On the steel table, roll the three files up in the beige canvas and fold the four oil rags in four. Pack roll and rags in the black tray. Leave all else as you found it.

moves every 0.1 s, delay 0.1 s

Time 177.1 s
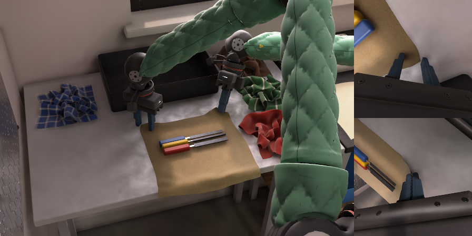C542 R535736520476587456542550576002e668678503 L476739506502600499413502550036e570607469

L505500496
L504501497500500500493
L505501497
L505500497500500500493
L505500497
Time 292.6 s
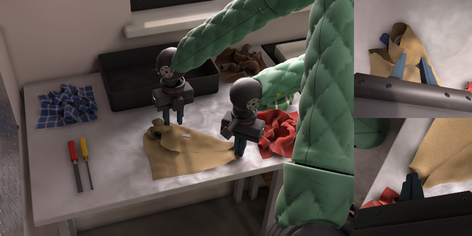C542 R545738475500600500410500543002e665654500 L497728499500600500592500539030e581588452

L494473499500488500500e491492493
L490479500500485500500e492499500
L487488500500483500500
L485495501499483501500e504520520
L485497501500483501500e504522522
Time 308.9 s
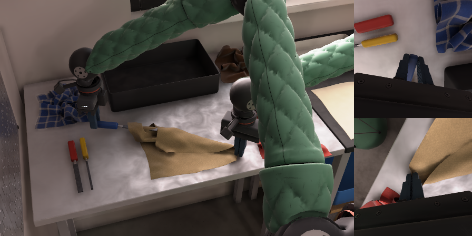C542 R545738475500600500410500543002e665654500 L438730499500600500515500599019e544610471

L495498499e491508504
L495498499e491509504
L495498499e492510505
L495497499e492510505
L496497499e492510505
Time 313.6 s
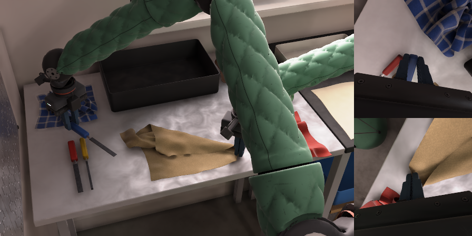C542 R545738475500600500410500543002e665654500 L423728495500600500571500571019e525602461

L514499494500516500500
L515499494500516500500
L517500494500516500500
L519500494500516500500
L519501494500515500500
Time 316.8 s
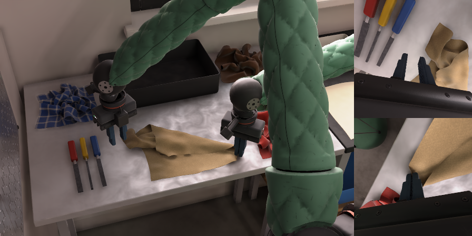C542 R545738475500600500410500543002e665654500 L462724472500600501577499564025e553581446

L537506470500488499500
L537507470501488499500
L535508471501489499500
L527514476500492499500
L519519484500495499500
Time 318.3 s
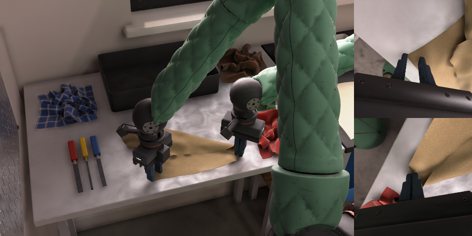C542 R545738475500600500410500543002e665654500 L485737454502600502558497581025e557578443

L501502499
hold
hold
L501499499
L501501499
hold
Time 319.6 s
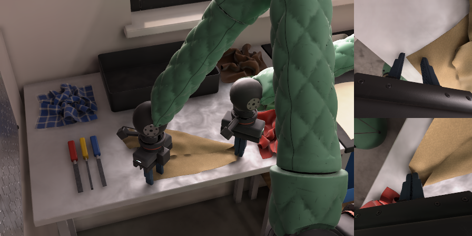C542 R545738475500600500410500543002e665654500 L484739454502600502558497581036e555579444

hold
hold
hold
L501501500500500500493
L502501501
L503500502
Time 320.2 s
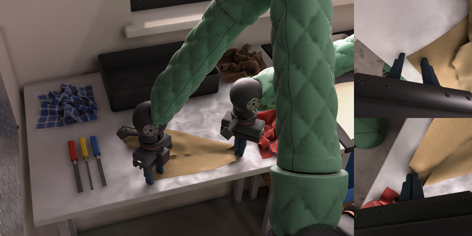C542 R545738475500600500410500543002e665655500 L485739454502600502558497581029e555579444

L503500502500500500493
L503500501
L503501501500500500493
L503500501
L503500501500500500494
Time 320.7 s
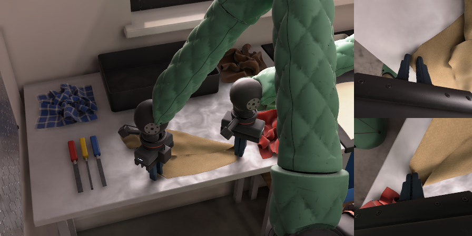C542 R545738475500600500410500543002e665654500 L486739455502600502558497581015e556580445

L503500502
L503501502500500500497
hold
L501501499500500500497
L501501499
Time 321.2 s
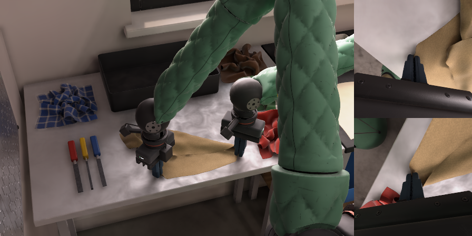C542 R545738475500600500410500543002e665654500 L486739456502600502558497581002e557580445

hold
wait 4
Le495504504
Le487499498
Le482496494
L501500499e482496494
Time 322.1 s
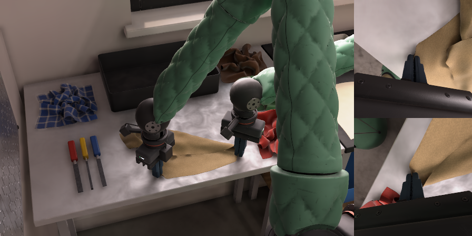C542 R545738475500600500410500543002e665655500 L486739456502600502558497581002e553577441

R501490500500503500500 L501492499500497501500e505502503
R501480501500506500500 L501481501500493501500e528505509
R501468502500509501500 L502466503499488501500
R500459502500512501500 L502455503499485501500
R500455501500514500500e502478494 L501451502499484500500
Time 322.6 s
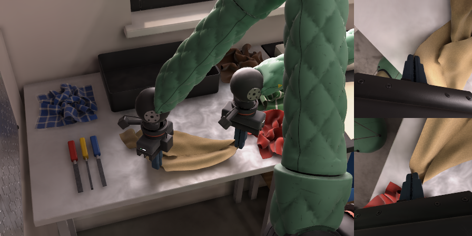C542 R545726476499600500416499554002e667648498 L486727458500600502544498590002e569576440

R499453501499514500500e501476493 L500451503499483500500e533498491
R498453500499514501500 L499452502499483499500e513485477
R499451499499514502500 L499451500499484498500e505480470
R501451497498514503500 L501451498500485496500e504483472
R502451497498514504500 L503451497500486496500e503486474
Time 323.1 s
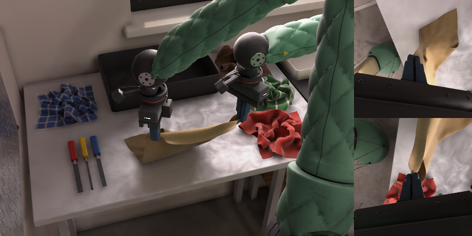C542 R544701476497600499433499574002e670634493 L486701459503600501516498599002e579568424

R503452497497513504500 L503451496500487495500e501487475
R502451496497513505500 L502450496500487494500e499488476
R501451495497514505500 L501450495500487494500e500490479
R501451494497513505500 L502452495500487495500e500490479
R502451494497513506500 L502451494501487494500e500492481
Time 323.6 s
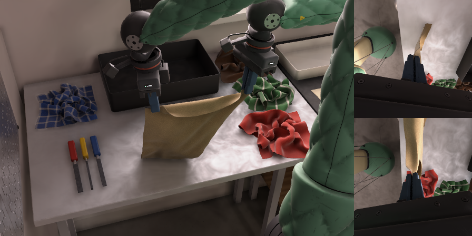C542 R544675474487599495453498588002e676622489 L487675457512599503491498600002e582560408

R503451492497512507500 L503451491501488492500e500495485
R504452488496510509500 L504451488501490490500e496495487
R505453483495509510500 L505454483501491488500e496496491
R507464473495507510500 L507465473502494488500e496496490
R509479463496504509500 L509479464502496490500e501498492
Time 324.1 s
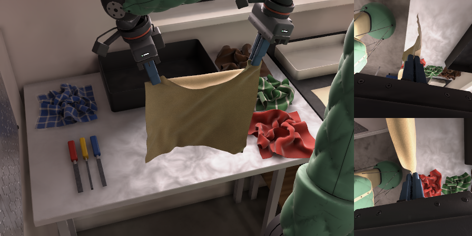C542 R546652466471595492470499595002e686615484 L489652449529595509474499597002e583557397

R509492460497502507500 L510492460501498493500e502498491
R509502464 L509502464500499496500e501497491
R507506472499500502500 L507506472e496496486
R505506480 L505506480500500499500
R504503488 L504502488
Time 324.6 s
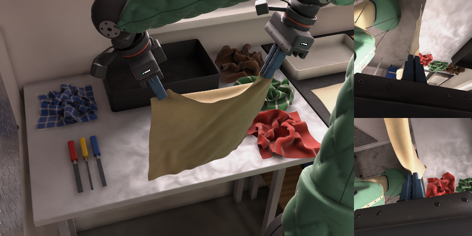C542 R549652450464593490472499596002e691613483 L492652432536593511472500596002e584554387

L503500495
hold
hold
hold
hold
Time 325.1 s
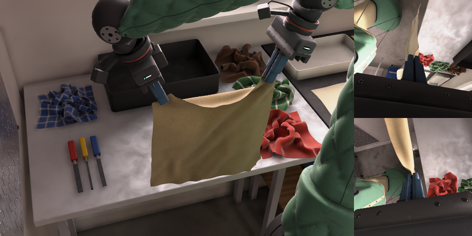C542 R550653449464593490472500596002e691613483 L493653432536593511472500596002e584554387

hold
hold
hold
hold
hold
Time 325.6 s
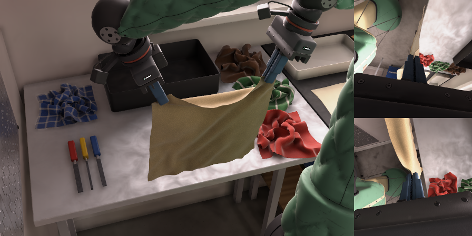C542 R550653449464593490472500596002e691613483 L493653431536593511472500596002e584554387

hold
hold
hold
hold
hold
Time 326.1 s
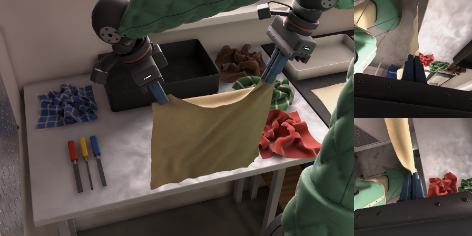C542 R550653449464593490472500596002e691613483 L493653431536593511472500596002e584554387

hold
hold
hold
hold
hold
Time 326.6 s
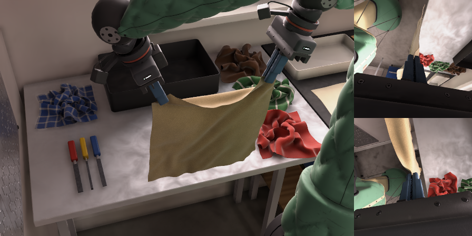C542 R550653449464593490472500596002e691613483 L493653431536593511472500596002e584554387

hold
hold
hold
hold
hold
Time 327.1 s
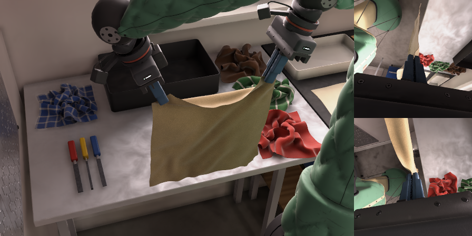C542 R550653449464593490472500596002e691613483 L493653431536593511472500596002e584554387

hold
hold
hold
R501508498500500499500 L500508499500500502500
R501519498501500497500 L500518499499500503500
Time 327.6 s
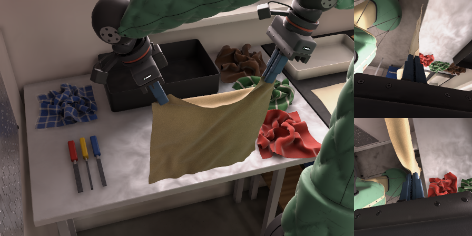C542 R550654449464593490472500596002e691614483 L492654431535593511472500596002e584554388

R501530500501500496500 L500529499498500504500e496504519
R501536500501500495500 L500537499498500505500e495504521
R501539500502500494500 L499539499499499506500e495505524
R500538501502501494500 L499539501499499507500
R499537507502503494500 L497537506498498507500e498513542
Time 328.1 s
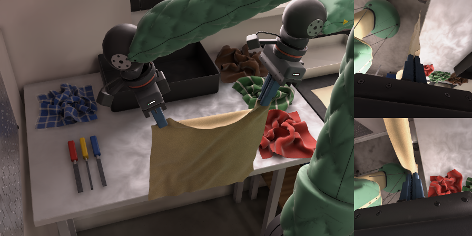C542 R549673449474596492472500596002e685617486 L491674432526596508471500596002e582556397

R497536514501504494500 L496535514497496506500e497516547
R495531522501505495500 L493530522497494506500
R493528526501506495500 L492527526498493505500
R492525528501507495500 L491525528498493505500
R492523528501508495500 L491524527498493505500e493519539
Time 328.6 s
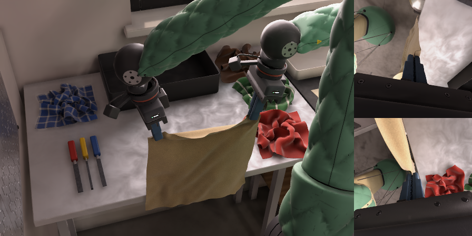C542 R546691462483598495481502598002e677622488 L487691444517598505462502592002e580565419

R493524529501508495500 L491524528498493505500e493521539
R493524529501508495500e484510504 L490523529498492505500e489518533
R492524530501508496500e483511504 L491523530498492505500e489519532
R492523529501508496500 L491524529498492504500
R493523529501509496500 L491524529499491504500
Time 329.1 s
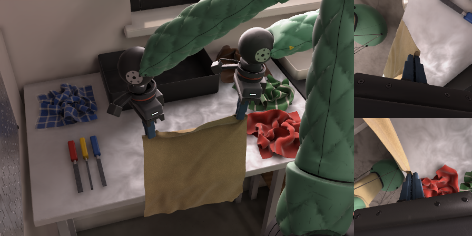C542 R541705478491600497496502600002e669626490 L482705460508600502449503586002e576574435

R492523530501510497500 L491523529499490504500
R492524530501510497500 L491523529499489503500e493528536
R492524530501511497500 L491523529499489503500
R492524529501511498500 L490524529500489503500
R492524529501511498500 L491523529500489503500
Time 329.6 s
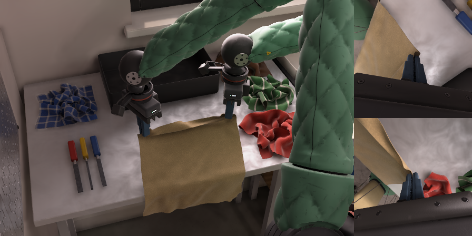C542 R536718494497600499515501599002e661633492 L477718476503600501433501575002e574587452

R492523530501511498500 L491523529500489502500
R492522531501512498500e480518503 L491522530499489502500e492533531
R492520532500512499500e481519503 L490520531500488502500
R491519531500512499500 L490518532500487501500
R493514529501511500500 L492514529500489501500
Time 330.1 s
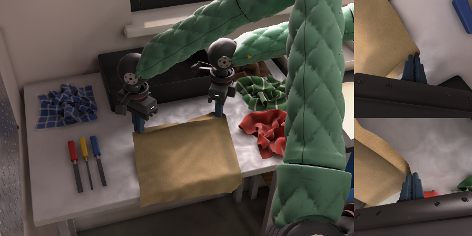C542 R531731511500600499536501593002e652641493 L471731493500600500419500558002e571602465

R494511526501510500500 L493511526500490501500
R496507520501508500500 L495506518501492501500
R497504513501506500500 L496504512501495500500
R499501506 L498501506501497500500
hold
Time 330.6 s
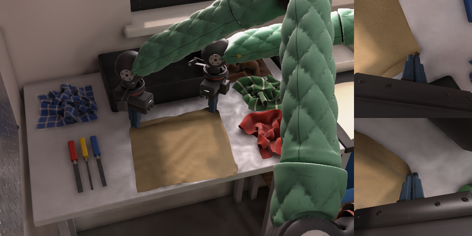C542 R529735521500600500548500588002e648645494 L468735503500600500412500548002e570610471

R501498499
hold
hold
hold
R498498499 L498498499
R495498499 L495497499
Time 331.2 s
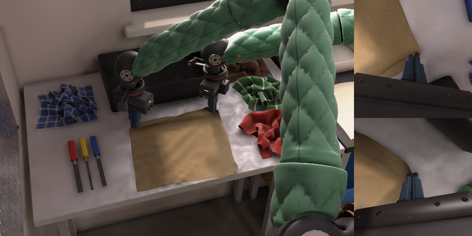C542 R528735521500600500548500588002e647645494 L468735503500600500412500548002e570610471

R492498499 L491497498499500499500
R490498500 L490497498498500498500
R491498500 L491498500497500495500e477509508
R494499500 L494498500496500492500
R496499501 L495499500496500491500
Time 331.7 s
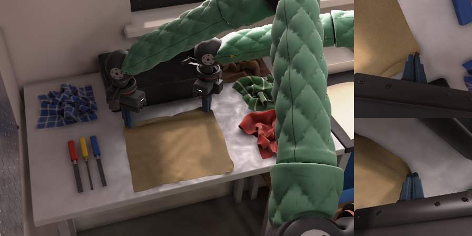C542 R523735522500600500548500588002e643646493 L463735503507600496412508548002e562611472

R497500500 L496500500496500491500
R498499500 L497499500496500492500
R499499500 L498499500496500493500
R500498500 L499499499497500495500
R500498500 L500498499498500496500
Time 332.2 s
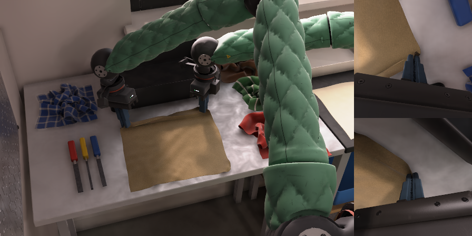C542 R521736522500600500548500588002e641647493 L461736504521597489415524547002e552614474

hold
hold
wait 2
L501498499500500500522
hold
hold
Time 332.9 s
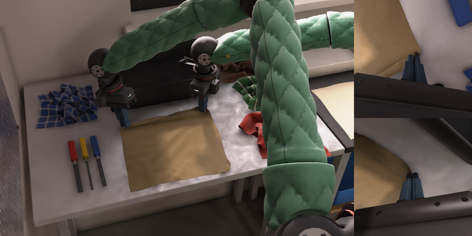C542 R521736522500600500548500588002e641647493 L461736503523597488415526547011e551614474

hold
hold
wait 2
L499488501
L495478501500499501500
L490470497501496503500e497497497
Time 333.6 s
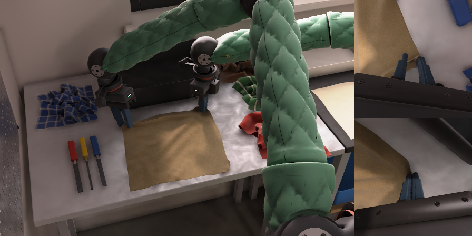C542 R521736522500600500548500588002e641647493 L460733504523597488415526546024e552613473

L485469491501492505500e497495496
L482475486502488507500
L482484483502486508500
L482489482502486508500
L482491482502486508500
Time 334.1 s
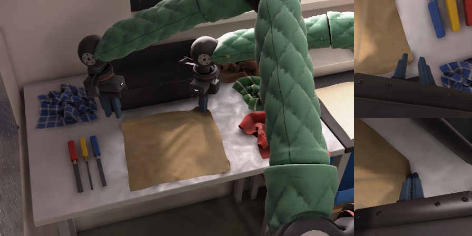C542 R521736522500600500548500588002e641648493 L452722498514599494406515530024e554608470

L483492481502485508500
L484494479502485507500
L484495477502484506500e494507505
L484499476501484505500e491509505
L485503476500484503500
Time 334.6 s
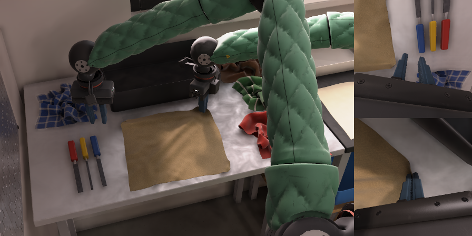C542 R521736522500600500548500588002e641647493 L442719488502600500400502502024e554608470

L487506475500484502500
L488505477500486501500
L491505480500488500500
L494504484500490500500
L496502488500493501500
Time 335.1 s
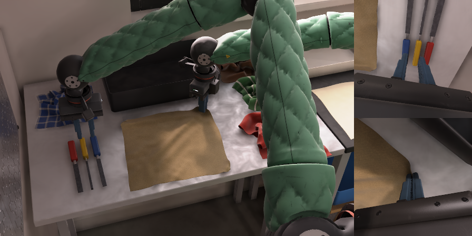C542 R521736522500600500548500588002e641648493 L435723476500600500403500476024e549611472

L498500494
L500499497500499500500
hold
hold
L501498500500513500540e492499499
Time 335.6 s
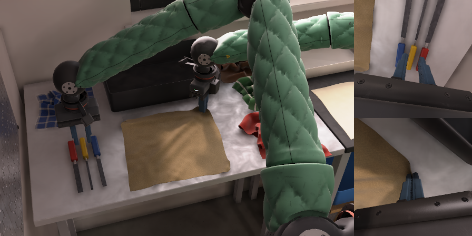C542 R521736522500600500548500588002e641648493 L434724474500600500404500472024e548612472

L501498500500527500540
L501497499500540500540e485486489
L501498498500548500540
L501497499500553500540e479480482
L502498499500552500530
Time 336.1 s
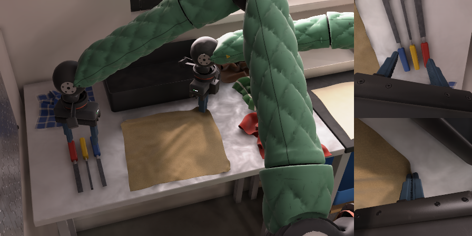C542 R521736522500600500548500588002e641648493 L434724474500600500406500535080e541601463

L502498499500551500500e476481480
L501498499500551501500
L501497500501552501500
L501498499500553500500e470485475
L501498499500552500500
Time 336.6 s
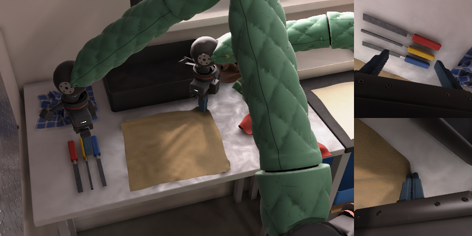C542 R521736522500600500548500588002e641648493 L434724474499600500475500597100e529587448

L501497499500552500500
L501497499500552500500
L501498499500551500500e466492474
L501498499500552500500
L501497499500550500500
